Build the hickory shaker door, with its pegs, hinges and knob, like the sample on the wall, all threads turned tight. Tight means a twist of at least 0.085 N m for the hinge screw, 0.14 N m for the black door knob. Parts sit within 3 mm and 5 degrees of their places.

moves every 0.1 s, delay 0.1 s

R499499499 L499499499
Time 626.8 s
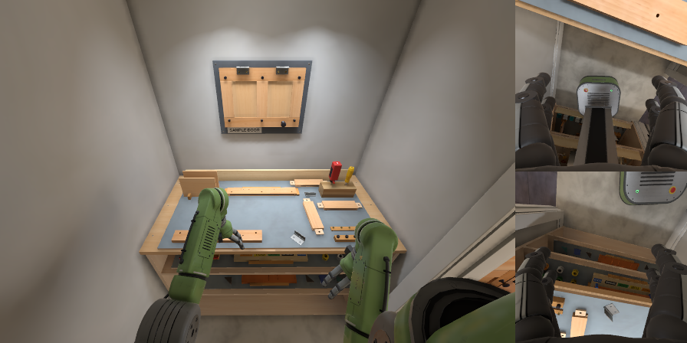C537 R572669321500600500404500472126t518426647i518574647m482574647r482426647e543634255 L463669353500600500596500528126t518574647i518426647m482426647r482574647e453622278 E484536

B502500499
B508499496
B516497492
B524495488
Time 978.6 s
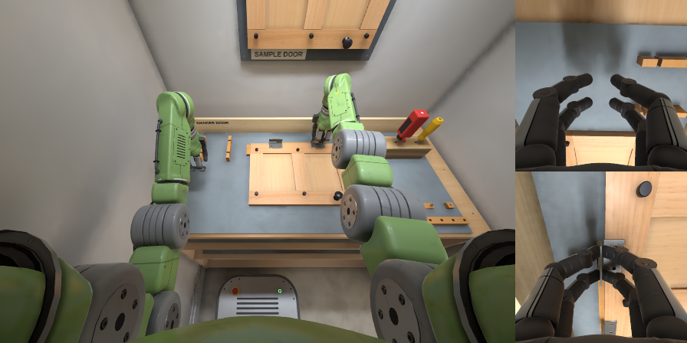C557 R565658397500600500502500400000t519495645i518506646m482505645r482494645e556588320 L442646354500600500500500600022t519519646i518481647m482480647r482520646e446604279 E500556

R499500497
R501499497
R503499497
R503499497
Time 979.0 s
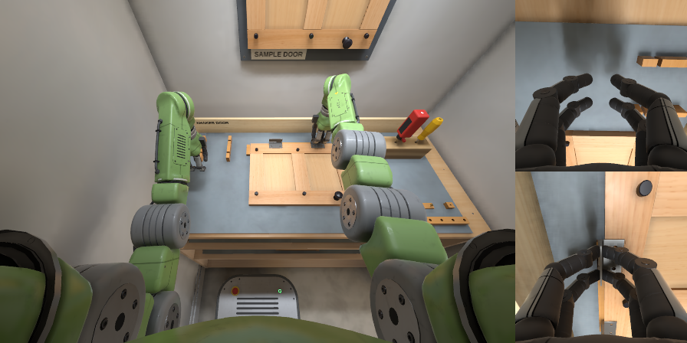C557 R565659397500600499502499400000t519495645i518506646m482505645r482494645e556588320 L442646354500600500500500600022t519519646i518481647m482480647r482520646e446604279 E500556

hold
R501499496
R500499496
R499499496t499523486i500466477m500468479r500531481
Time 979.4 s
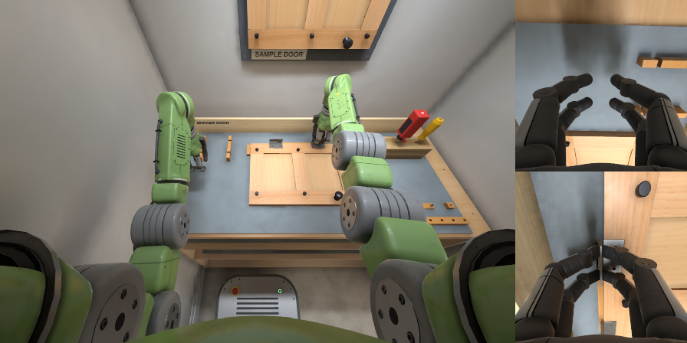C557 R565659397500600500502500400000t519494645i518506646m482505645r482494645e556589320 L442646354500600500500500600022t519519646i518481647m482480647r482520646e446604279 E500556

Rt500508496i500487494m500488494r500512495
Rt500499500i500501500m500501500r500499500
Rt500499500i500501500
Rt500499500i500502500m500501500r500499500
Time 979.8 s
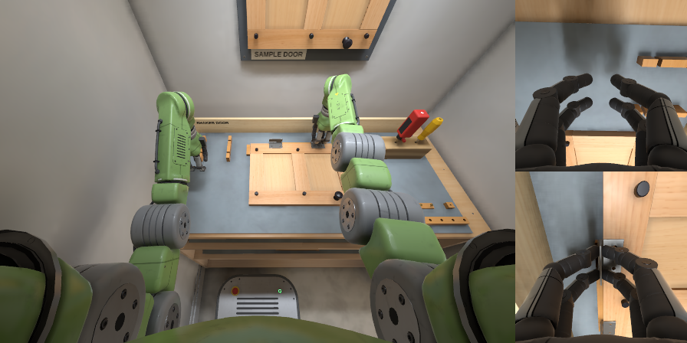C557 R565658396501600500502500400000t519492646i518507646m482507646r482491646e556589319 L442646354500600500500500600022t519519646i518481647m482480647r482520646e446604279 E500556

Rt500499499m500501499r500499499
Rt500495500i500506500m500506500r500495500
Rt500489500i500510500m500512500r500489500
Rm500510501
Rt500495500r500495500
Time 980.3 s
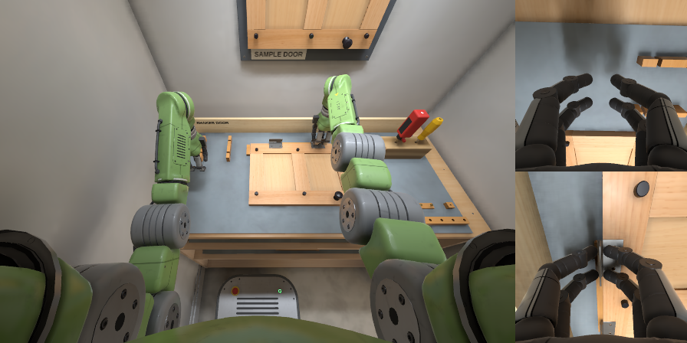C557 R565659396500600499502499400010t519486646i518513646m482512646r482486646e556589319 L442646354500600500500500600022t519519646i518481647m482480647r482520646e446604279 E500556

Rr500499501
hold
hold
R500488498
R500476498
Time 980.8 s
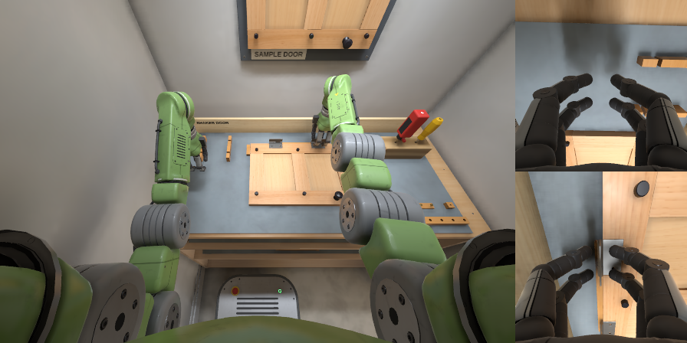C557 R565659396500600500502500400021t519481646i518518646m482518646r482481647e556589319 L442646354500600500500500600022t519519646i518481647m482480647r482520646e446604279 E500556

R499469497
R499467496
R500468498
R500473498
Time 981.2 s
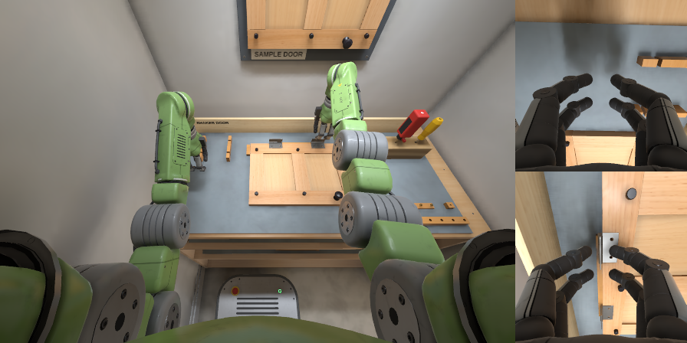C557 R565647396500600500502500400021t519481646i518519646m482518646r482481647e556586319 L442646354500600500500500600022t519519646i518481647m482480647r482520646e446604279 E500556

R500483498
hold
hold
hold
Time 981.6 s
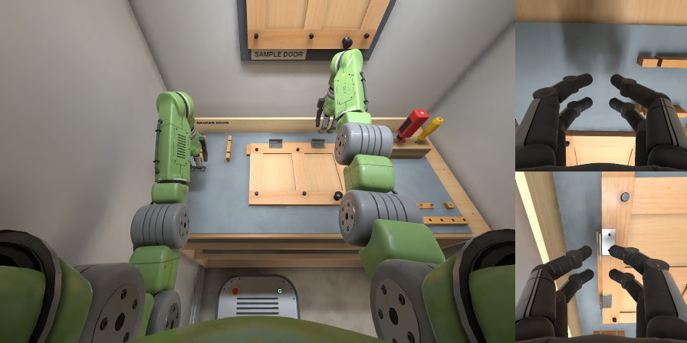C557 R565640396500600500502500400021t519481646i518518646m482518646r482481647e556582319 L442646354500600500500500600022t519519646i518481647m482480647r482520646e446604279 E500556

Rt500497501i500503501m500503501r500497500
Rt500484505i500516505m500516505r500484504
Rt500466505i500536504m500536504r500464504
R499499498t500457501i500547500m500547500r500453500
Rt500464497i500540496m500540496r500460496
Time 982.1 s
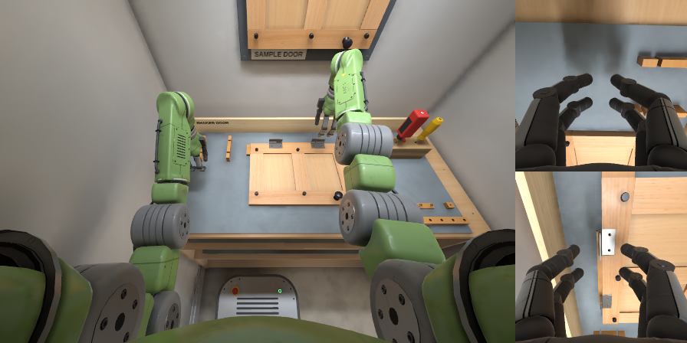C557 R565640396500600500502500400054t519464651i518534651m482534651r482466651e556582319 L442646354500600500500500600022t519519646i518481647m482480647r482520646e446604279 E500556

Rt500477495
Rt500488497
Rt500495498
Ri500501499
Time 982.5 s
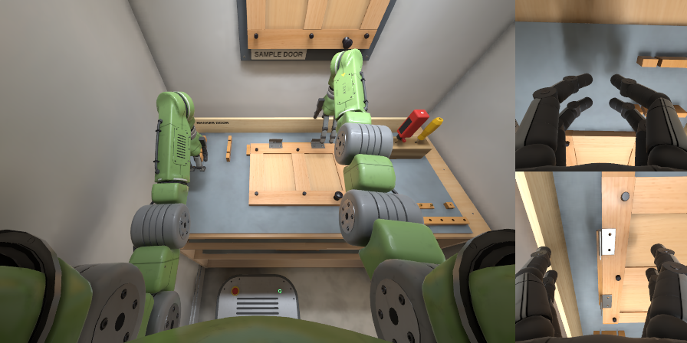C557 R565640396500600500502500400126t519425647i518573647m482573647r482426647e556582319 L442646354500600500500500600022t519519646i518481647m482480647r482520646e446604279 E500556

R503500494t500508499i500495499m500495499r500505499
R507501488t500513500i500489500m500489500r500511500
R512503481t500512500i500489500m500489500r500511500
R517505476t500509500i500489500m500489500r500511500
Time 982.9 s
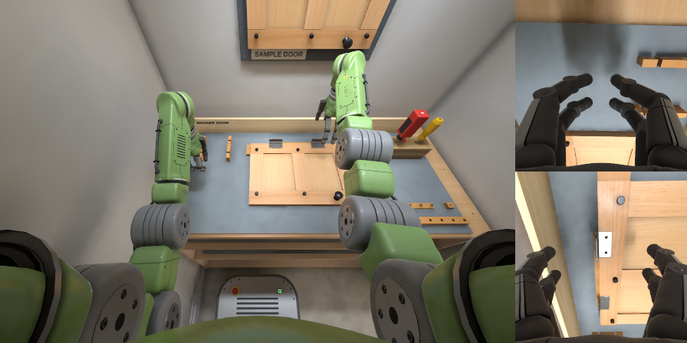C557 R567640393501600500502500400114t519435647i518566647m482565647r482434647e556584317 L442646354500600500500500600022t519519646i518481647m482480647r482520646e446604279 E500556

R520506474t500506499i500490499m500490499r500510499
R519506473t500505499i500490499m500490499r500510499
R519505473t500505500i500489500m500489500r500511500
R519506474t500507500i500488497m500488497r500512497
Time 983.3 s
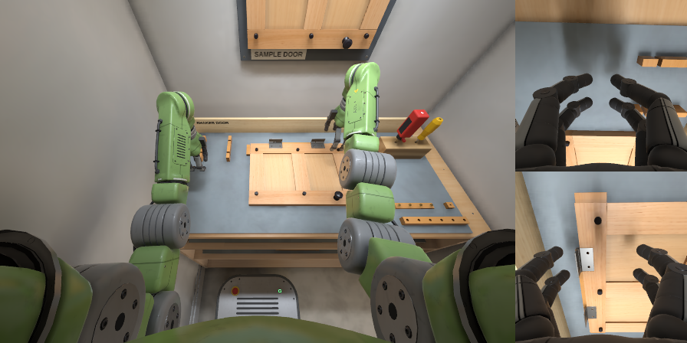C557 R575643383500600500502500400093t519444646i518553646m482553646r482447646e559593309 L442646354500600500500500600022t519519646i518481647m482480647r482520646e446604279 E500556

R519505474t500508500i500487493m500488493r500512493
R519506473t500508500i500487488m500487488r500513488
R520506474t500508498i500488487m500487487r500513487
R519506474t500509495i500489491m500489491r500511491
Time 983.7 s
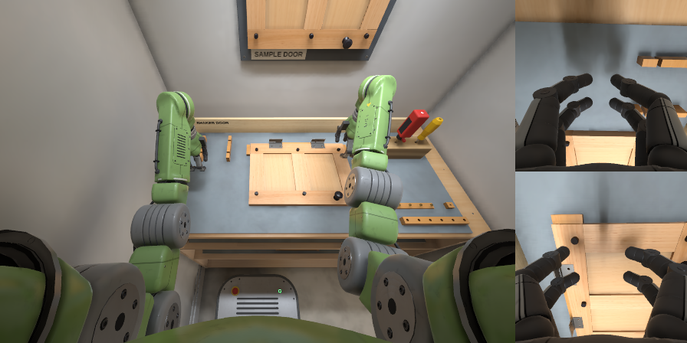C557 R584646372500600500502500400066t519453646i518536637m482536637r482464637e563598300 L442646354500600500500500600022t519519646i518481647m482480647r482520646e446604279 E500556

R519505474t500509491i500490495m500490495r500510495
R519505474t500510488i500491499m500491499r500509499
R519506473t500511490i500488500m500488500r500512500
R519506474t500509494i500495500m500495500r500505500
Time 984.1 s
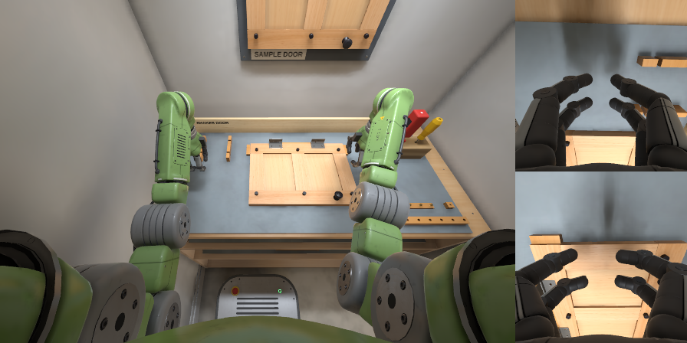C557 R592648361500600500502500400041t519466635i518524631m482524631r482476631e565602291 L442646354500600500500500600022t519519646i518481647m482480647r482520646e446604280 E500556

R519506474500501500500t500508497i500495500m500495500r500506500
R519505474t500507499i500497500m500497500
R519505474t500506500
R519505474t500505500
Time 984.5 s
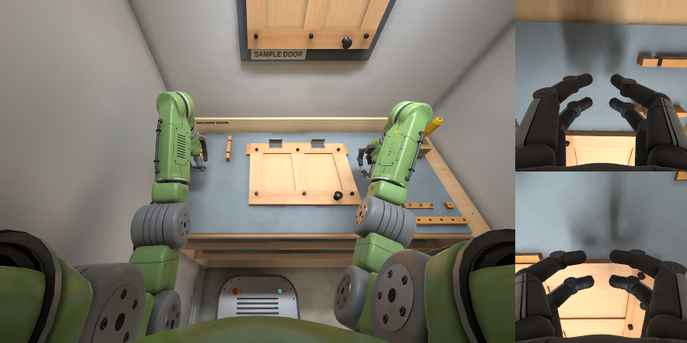C557 R601651350500600501501501400024t519477631i518517631m482517631r482483631e567606283 L442646354500600500500500600022t519519646i518481647m482480647r482520646e446604280 E500556

R519506474t500505500e503502486
R519506474t500501499i500499499m500499499r500501499e503502485
R519505474t500503498i500495497m500495497r500505497e503502486
R519506473t500502500i500500499m500500499r500500499
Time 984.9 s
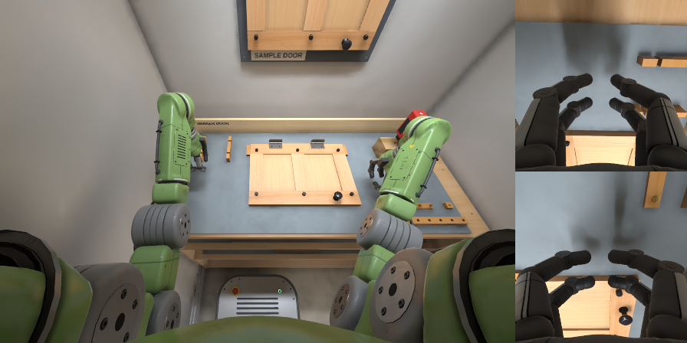C557 R610655339500600500501500400019t519481630i518516630m482516630r482484631e568608276 L442647354500600500500500600022t519519646i518481647m482480647r482520646e446604280 E500556

R519506474t500503499i500498499m500498499r500502499
R519506474t500501501i500502502m500502502r500498502
R519505474r500498501
R518505474i500502501m500502501r500498501
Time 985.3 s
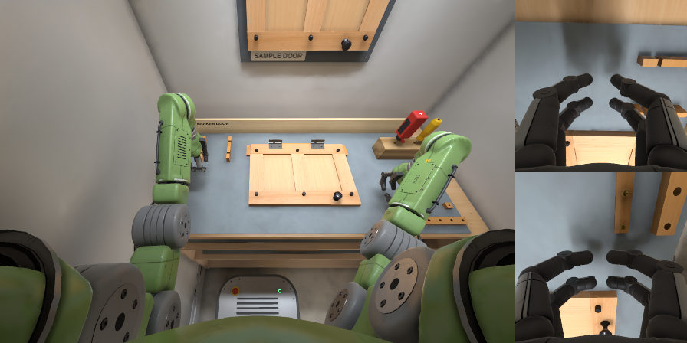C557 R619658328500600500501500400015t519484630i518515630m482515630r482485630e570610270 L442647354500600500500500600022t519519646i518481647m482480647r482520646e446604280 E500556

R514507479
R508510488
R503509495
hold
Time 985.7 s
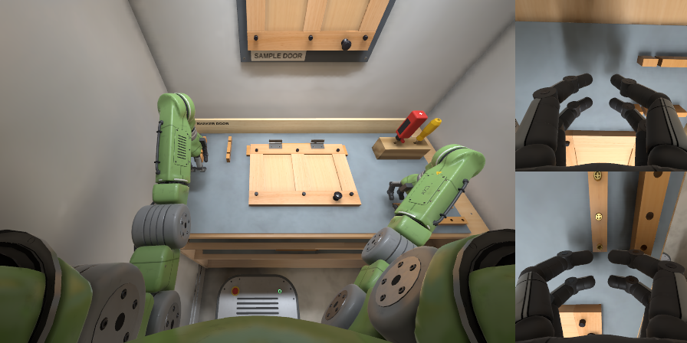C557 R624662321500600500501500400016t519484631i518516631m482516631r482484630e571612266 L442647355500600500500500600022t519519646i518481647m482480647r482520646e446604280 E500556

R499500499
hold
hold
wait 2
R499500500
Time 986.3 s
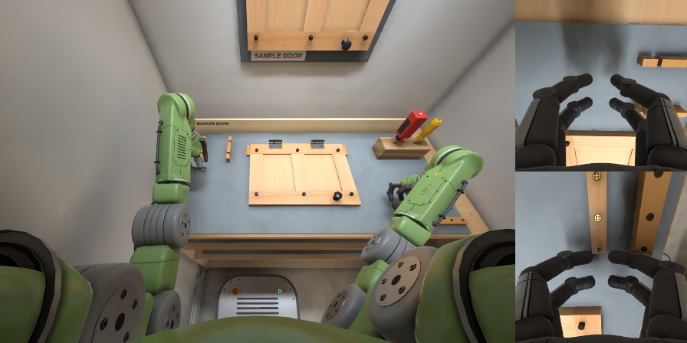C557 R624662321500600500501500400016t519484631i518516631m482516631r482484630e571613266 L442647354500600500500500600022t519519646i518481647m482480647r482520646e446604280 E500556

hold
hold
hold
R499504500
R499509501
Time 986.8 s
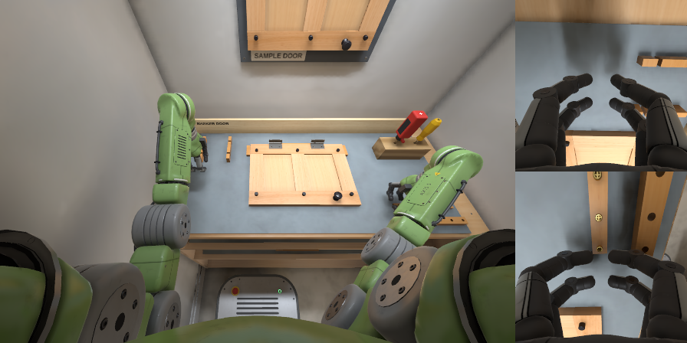C557 R624662321500600500501500400016t519484631i518516631m482516631r482484630e571613266 L442647354500600500500500600022t519519646i518481647m482480647r482520646e446604280 E500556

R500510501
R500508500
hold
hold
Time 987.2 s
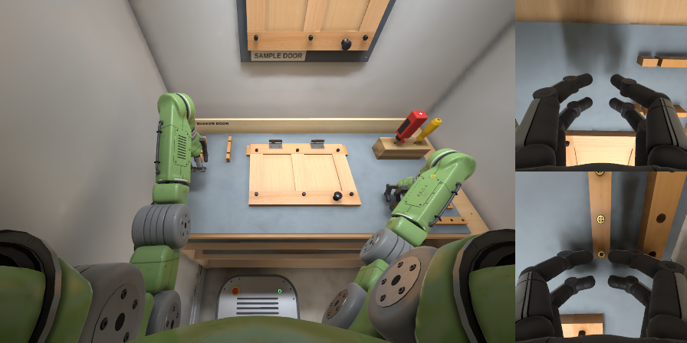C557 R624666321500600500501500400016t519484631i518516631m482516631r482484630e571615266 L442647354500600500500500600022t519519646i518481647m482480647r482520646e446604280 E500556

R499499499
Rt500506500i500495500m500495500r500505500
hold
Ri500495500m500495500r500505500
Rt500503500i500495500m500495500r500505500
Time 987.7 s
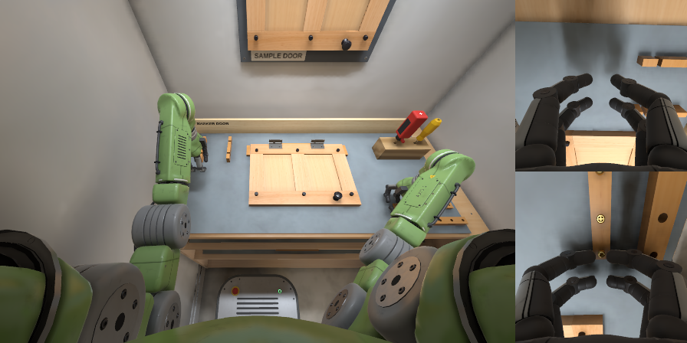C557 R624667321500600500501500400009t519488631i518513631m482513631r482487631e571615266 L442647354500600500500500600022t519519646i518481647m482480647r482520646e446604280 E500556

Rt500503500i500495500m500495500r500505500
Rt500503500i500495500m500495500r500505500
Rt500499500i500499500m500497500r500502500
Rt500502498i500496497m500498498r500502498
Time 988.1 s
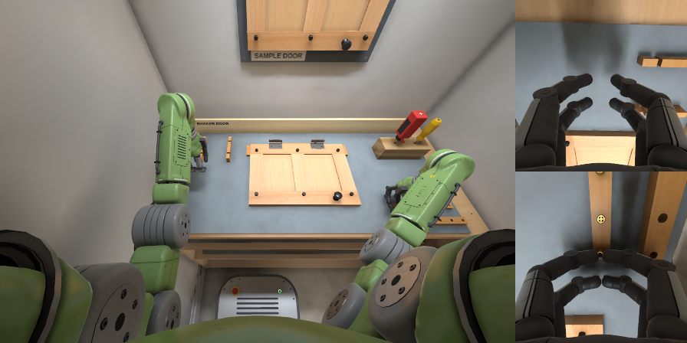C557 R624667321500600500501500400003t519490631i518509631m482508631r482493631e571615266 L442647354500600500500500600022t519519646i518481647m482480647r482520646e446604280 E500556

Rt500503497i500494496m500496497r500504497
Ri500495497
Rt500505498i500494497m500496498r500504498
Rr500504498
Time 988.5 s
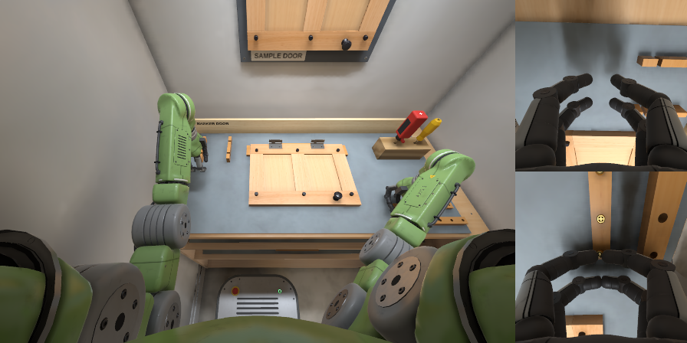C557 R624667321500600500501500400003t519490631i518509631m482506630r482494630e571615266 L442647354500600500500500600022t519519646i518481647m482480647r482520646e446604280 E500556

hold
Rt500504497
hold
R500497499
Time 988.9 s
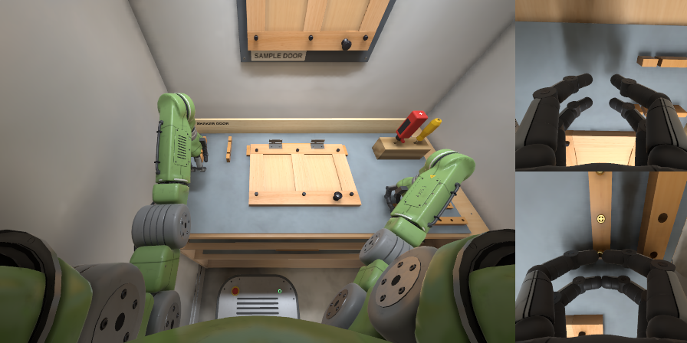C557 R624667321500600500501500400003t519490631i518509631m482506630r482494630e571615266 L442647355500600500500500600022t519519646i518481647m482480647r482520646e446604280 E500556

R500492499
R498487500
R495485503500497501500
R490487510500492501500
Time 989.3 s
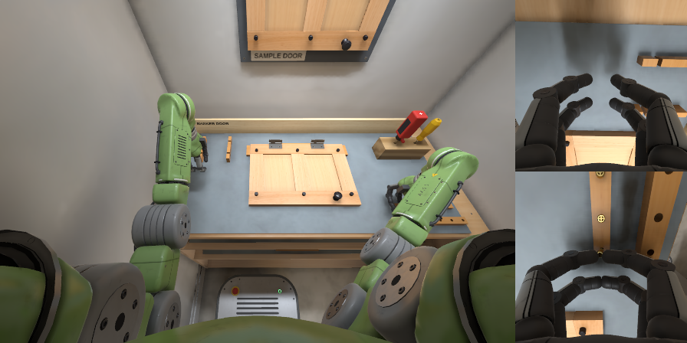C557 R624664322500600500501500400003t519490631i518509631m482506630r482494630e570613266 L442647354500600500500500600022t519519646i518481647m482480647r482520646e445604280 E500556

R483492519500487500500
R478497524500483500500
R477498525500482500500
R477497525501482500500
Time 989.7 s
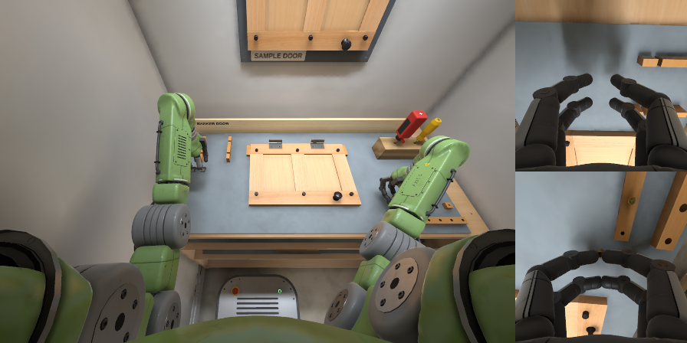C557 R617661329500600500519500402003t519490631i518509631m482506630r482494630e570611270 L442647355500600500500500600022t519519646i518481647m482480647r482520646e446604280 E500556

R477498525501482500500
R477498525501481500500
R477498525500482500500
R478497525500482500500
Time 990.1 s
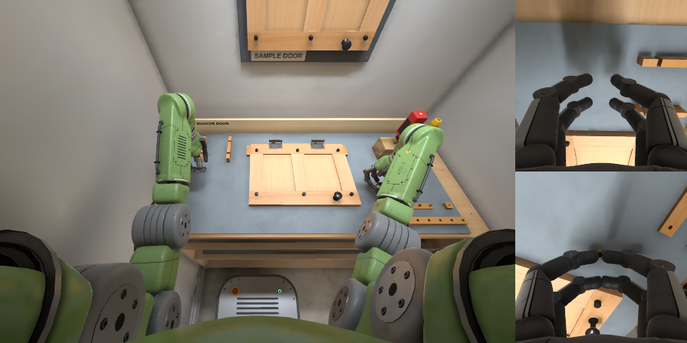C557 R607660340500600500546500411003t519490631i518509631m482506630r482494630e567609275 L442647354500600500500500600022t519519646i518481647m482480647r482520646e446604280 E500556

R478497525501482500500
R477497525501482500500
R477498525501482501500
R477498525501481501500
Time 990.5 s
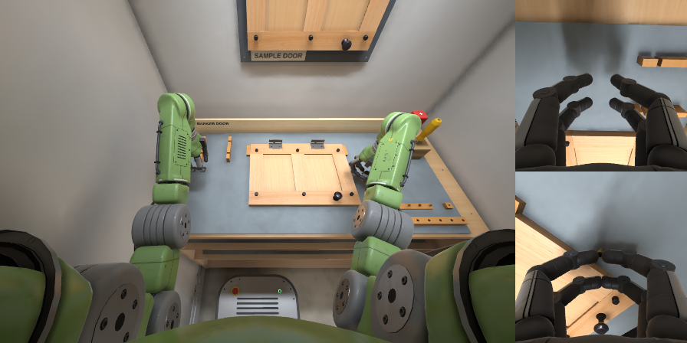C557 R598659352500600500568500427003t519490631i518509631m482506630r482494630e565607282 L442647354500600500500500600022t519519646i518481647m482480647r482520646e446604280 E500556

R478498525500481500500
R477497525500482500500
R477497525501482500500
R477497525501482500500
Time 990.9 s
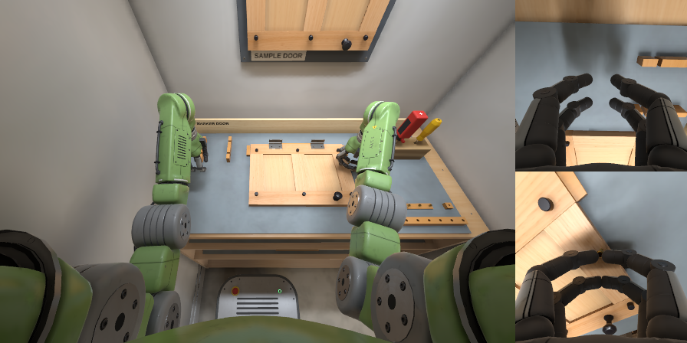C557 R588659363500600499586500449003t519490631i518509631m482506630r482494630e563603291 L442647354500600500500500600022t519519646i518481647m482480647r482520646e446604280 E500556

R478498525501482500500
R478497525501482500500
R478497525501482500500
R478497524501483500500e493493522
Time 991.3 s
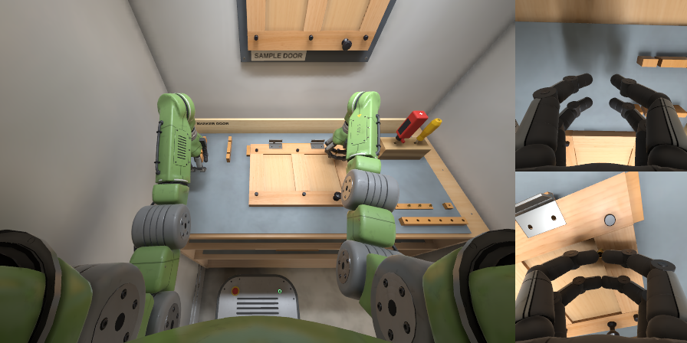C557 R578658375500600499597500475003t519490631i518509631m482506630r482494630e560599300 L442647354500600500500500600022t519519646i518481647m482480647r482520646e446604279 E500556

R480498521501484500500e493494520
R485501516501488500500
R492505509501493500500
R496507502
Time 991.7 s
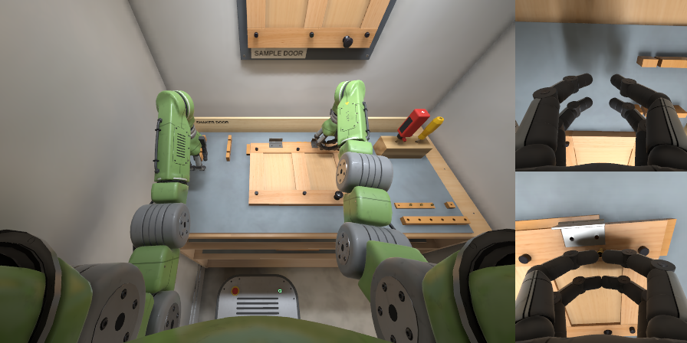C557 R570656384500600499600500496003t519490631i518509631m482506630r482494630e557593308 L442645354500600500500500600022t519519646i518481647m482480647r482520646e446603279 E500556

R499504499
hold
hold
hold
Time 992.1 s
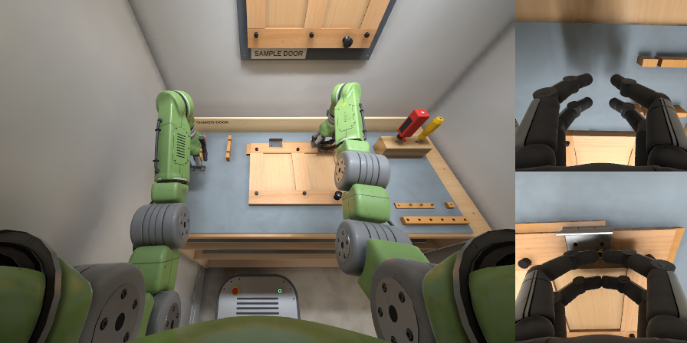C557 R569659385500600500600500500003t519490631i518509631m482506630r482494630e557594309 L442645354500600500500500600022t519519646i518481647m482480647r482520646e446603279 E500556

R500499502
R501500504
R501502503500499500500
R500502500
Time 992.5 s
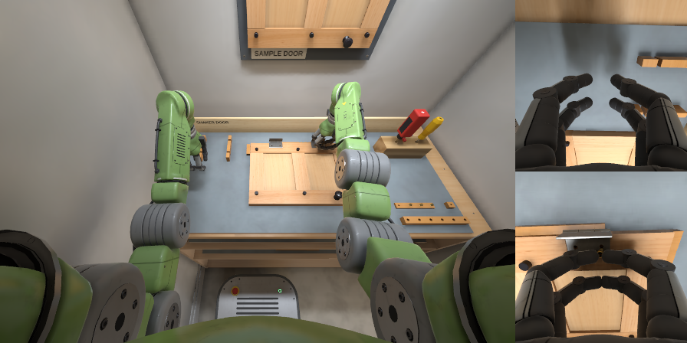C557 R569659387500600500600500500003t519490631i518509631m482506630r482494630e557593310 L442645354500600500500500600022t519519646i518481647m482480647r482520646e446603279 E500556

R500502498
R500502498
R500503499
R500502499
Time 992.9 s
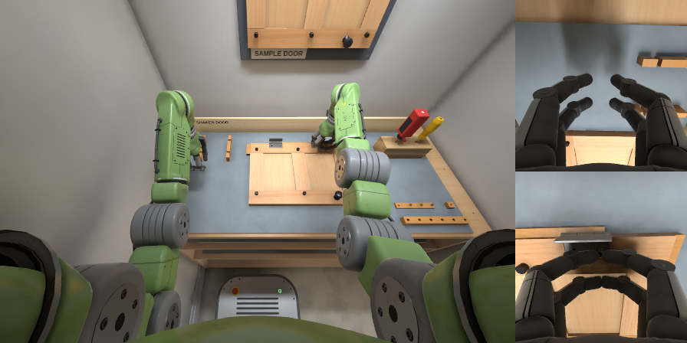C557 R569660387500600500600500501003t519490631i518509631m482506630r482494630e557594310 L442645354500600500500500600022t519519646i518481647m482480647r482520646e446603279 E500556

R500501498
hold
hold
R499498499
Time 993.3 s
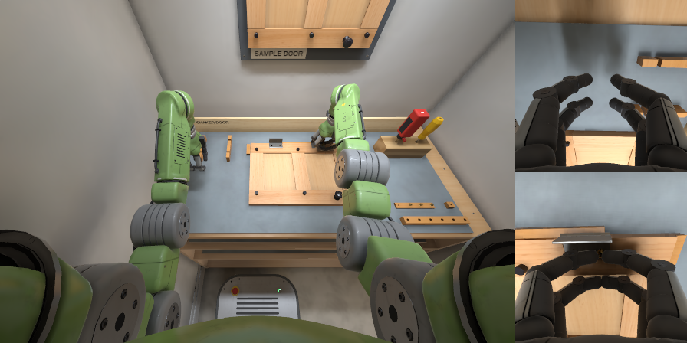C557 R569661387500600500600500501003t519490631i518509631m482506630r482494630e558594310 L442645354500600500500500600022t519519646i518481647m482480647r482520646e446603280 E500556

R499494498
R499493495
R499494493
R499496494
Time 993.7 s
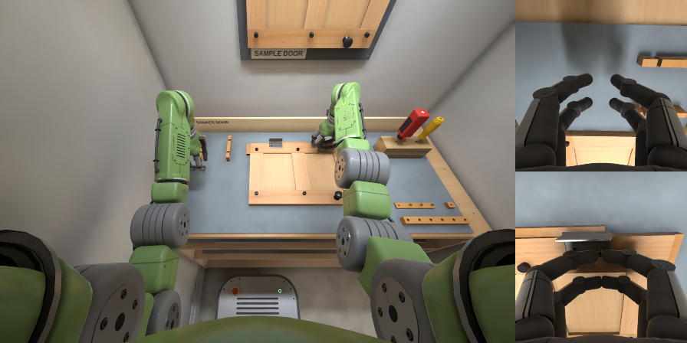C557 R569659386500600500600500501003t519490631i518509631m482506630r482494630e557594309 L442645354500600500500500600022t519519646i518481647m482480647r482520646e446603279 E500556

hold
hold
hold
R500500502
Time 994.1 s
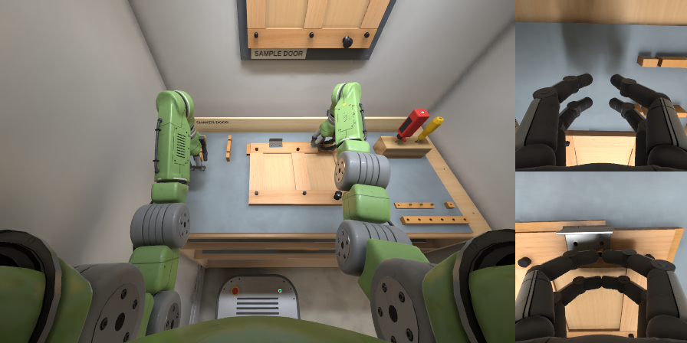C557 R569658385500600500600500501003t519490631i518509631m482506630r482494630e557594309 L442645354500600500500500600022t519519646i518481647m482480647r482520646e446603280 E500556

R500501504
R500502503
R500502500
R500502499
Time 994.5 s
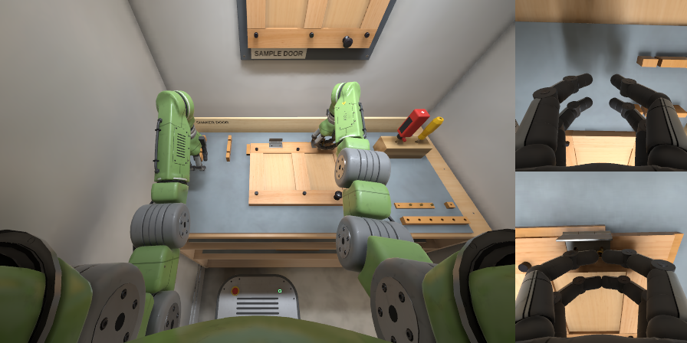C557 R569659387500600500600500501003t519490631i518509631m482506630r482494630e557593310 L442645354500600500500500600022t519519646i518481647m482480647r482520646e446603279 E500556

R500502498
R500502498
R500502499
R500501499
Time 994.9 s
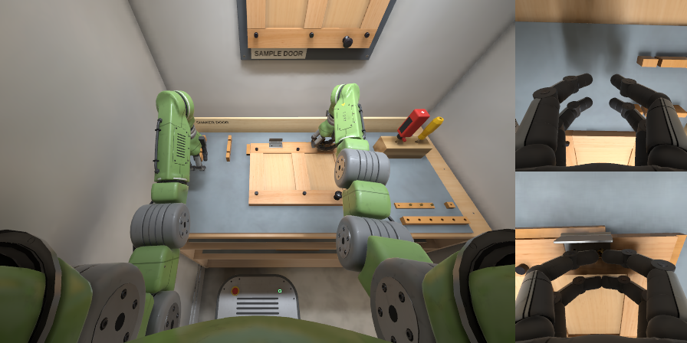C557 R569661387500600500600500501003t519490631i518509631m482506630r482494630e557594310 L442645354500600500500500600022t519519646i518481647m482480647r482520646e446603279 E500556

hold
hold
Rt500503498i500495497m500497498r500503498
Rt500501499i500498499m500499499r500501499
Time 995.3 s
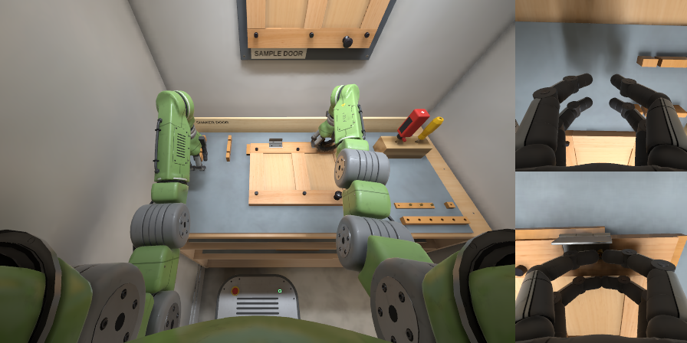C557 R569661387500600500600500501003t519490631i518509631m482506630r482494630e557594310 L442645354500600500500500600022t519519646i518481647m482480647r482520646e446603279 E500556

Rt500499500i500501500m500501500r500499500
Rt500498500i500502500m500501500r500499500
Rt500497500i500503500m500502500r500498500
Rt500494500i500506500m500507500r500493500
Rt500496500i500506500m500508501r500492501
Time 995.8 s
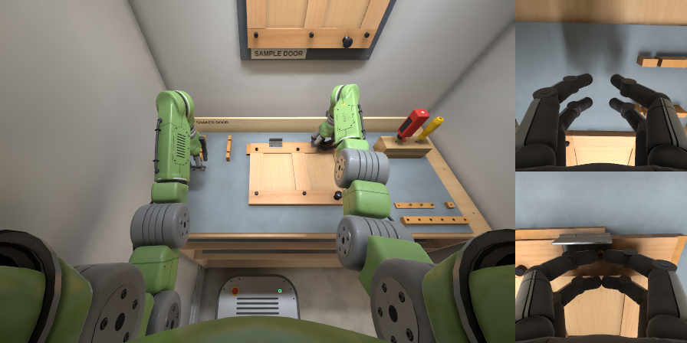C557 R569661387500600500600500501005t519489631i518510631m482508630r482493630e557594310 L442645354500600500500500600022t519519646i518481647m482480647r482520646e446603279 E500556

hold
hold
hold
R500498498i500500499m500501500
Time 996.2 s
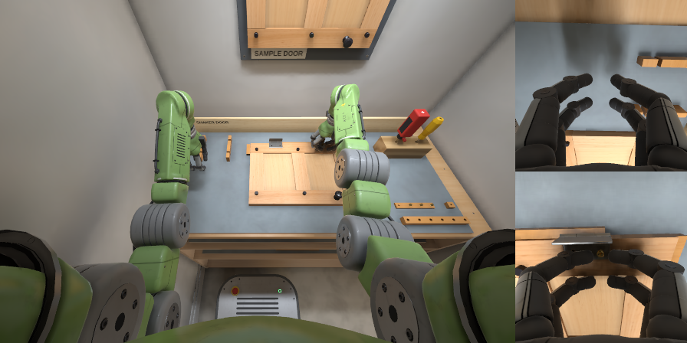C557 R569661387500600500600500501016t519484631i518516631m482515631r482485631e557594310 L442645354500600500500500600022t519519646i518481647m482480647r482520646e446603279 E500556

R501491496500502500500
R504484493500504500500
R513488485500509500500
R521495477500514500500
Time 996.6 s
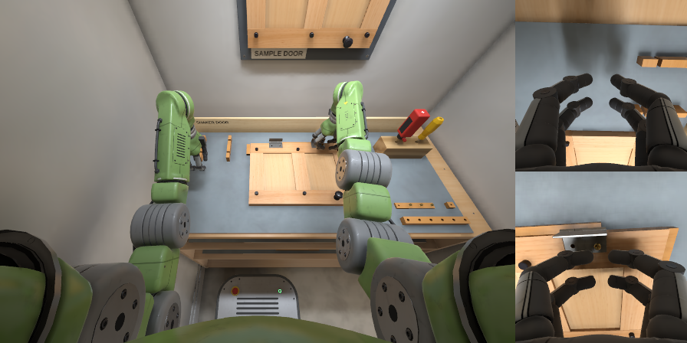C557 R571657385500600500600500496016t519484631i518516630m482516631r482485631e558593309 L442645354500600500500500600022t519519646i518481647m482480647r482520646e446603279 E500556

R525500472500517500500
R526500472500518500500
R527500472499519500500
R526500472499519500500
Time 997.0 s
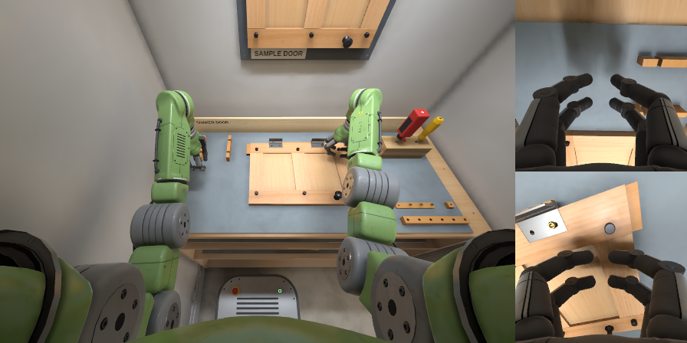C557 R582657374500600501596500470016t519484631i518516630m482516631r482485631e561599300 L442645354500600500500500600022t519519646i518481647m482480647r482520646e446603280 E500556

R526500471499518500500
R526500471500518500500
R527500471500519500500
R526500471499519500500
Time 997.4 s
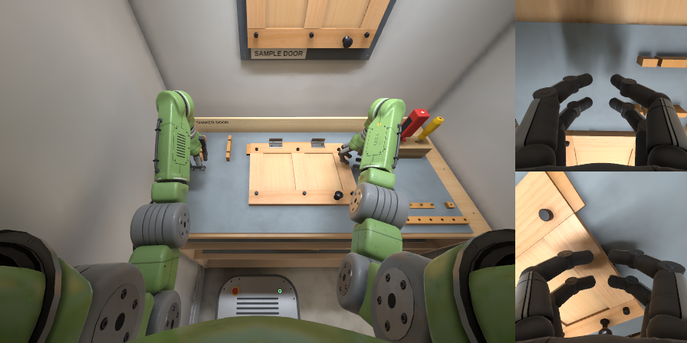C557 R592657364500600501585501448016t519484631i518516630m482516631r482485631e565603291 L442645354500600500500500600022t519519646i518481647m482480647r482520646e446603280 E500556

R526500472499518500500
R526500472499518500500
R526500472500519500500
R526499472500519500500
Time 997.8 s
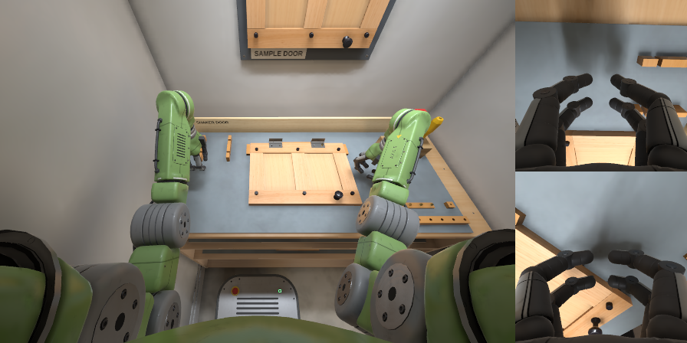C557 R605657350499600500564501424016t519484631i518516630m482516631r482485631e569606283 L442645354500600500500500600022t519519646i518481647m482480647r482520646e446603280 E500556

R526500471499518500500
R526500471499518499500
R526500472500519499500
R526499472500519500500
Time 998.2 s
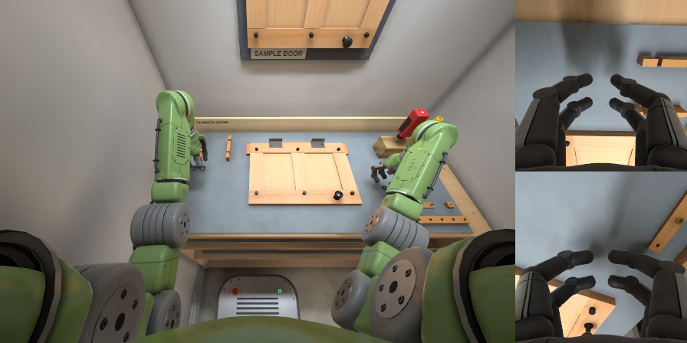C557 R617657338500600501540501408016t519484631i518516630m482516631r482485631e572608277 L442645354500600500500500600022t519519646i518481647m482480647r482520646e446603280 E500556

R526499472499518500500
R525500472499518500500
R523500474500517500500
R521500477500515499500
